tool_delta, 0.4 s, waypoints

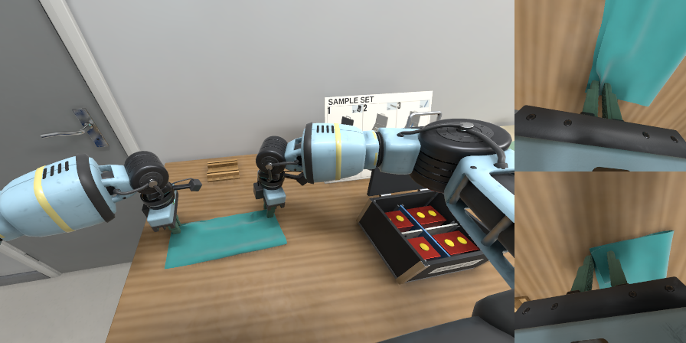R 35 460 351, -1 100 1, 24 1 -97, 24. L -230 460 289, 1 100 0, 24 0 -97, 8. Base. Head -11 41. Camera 481, 0 66 76, 100 0 0

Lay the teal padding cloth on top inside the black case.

R500498492500500500500 L500498492500500500516 B500500500 E501500
